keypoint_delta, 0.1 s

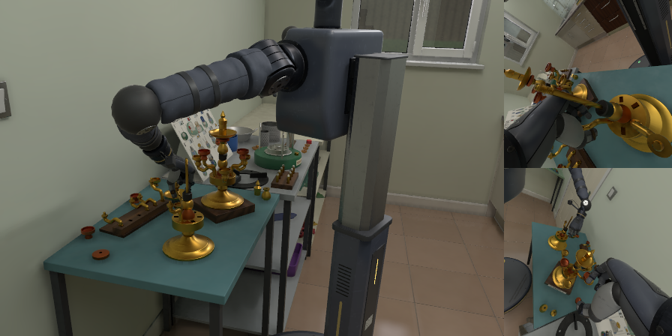R 65 244 1510, 0 100 0, -83 0 -55, 25, tips 15 19 124, 15 74 125, 6 44 74, -10 40 66, -21 40 59. L -202 492 1169, -13 98 17, -80 -1 -60, 10, tips 15 -29 124, 15 -65 126, 6 -43 71, -10 -41 64, -22 -40 58. Base. Camera 656, 1 33 94, 100 -3 0

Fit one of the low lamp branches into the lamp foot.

R500500500496500498504500503t500500500i500500500m500500499r500500500l500500500 L481489494501501485505502494t500500500i500500500m500500501r500500501l501500501 B500500500
